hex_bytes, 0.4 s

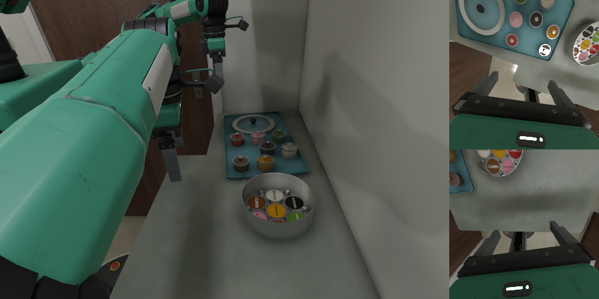R -116 261 397, -1 100 0, 11 0 -99, 110. L -37 219 780, -1 100 0, 12 0 -99, 110. Base. Camera 1376, -4 54 84, 100 8 0

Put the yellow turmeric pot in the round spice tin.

7EB7EC7F97FF8048000007EC7EC7FB7FF80480000089D6AC800
